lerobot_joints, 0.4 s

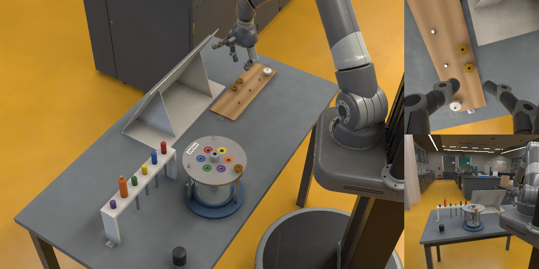R joints 56 39 11 96 -23 52 -15, 458 -436 113, 2 -2 -100, 78 -63 3, 40, tips 0 -32 176, 30 123 159, 0 31 178, -30 123 158. Torso joints 750. Base. Camera 291 1197 1431, 13 -67 -73, -98 -19 0
{"j1.pos": 56.2, "j2.pos": 38.9, "j3.pos": 11.4, "j4.pos": 95.6, "j5.pos": -23.4, "j6.pos": 52.1, "j7.pos": -15.2, "grip.pos": 26, "thumb_x.pos": 0.0, "thumb_y.pos": -32.2, "thumb_z.pos": 175.7, "index_x.pos": 30.3, "index_y.pos": 122.6, "index_z.pos": 158.9, "middle_x.pos": 0.0, "middle_y.pos": 30.6, "middle_z.pos": 178.2, "ring_x.pos": -30.3, "ring_y.pos": 123.3, "ring_z.pos": 158.3, "t1.pos": 749.8, "forward.pos": 0.0, "left.pos": 0.0, "turn_left.pos": 0.0}

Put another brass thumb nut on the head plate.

{"j1.pos": 56.1, "j2.pos": 43.4, "j3.pos": 11.5, "j4.pos": 96.6, "j5.pos": -23.7, "j6.pos": 45.2, "j7.pos": -11.1, "grip.pos": 26, "thumb_x.pos": 0.0, "thumb_y.pos": -32.3, "thumb_z.pos": 175.7, "index_x.pos": 30.3, "index_y.pos": 125.5, "index_z.pos": 156.2, "middle_x.pos": 0.0, "middle_y.pos": 30.6, "middle_z.pos": 178.3, "ring_x.pos": -30.3, "ring_y.pos": 125.5, "ring_z.pos": 156.8, "t1.pos": 750.6, "forward.pos": 0.0, "left.pos": 0.0, "turn_left.pos": 0.0}
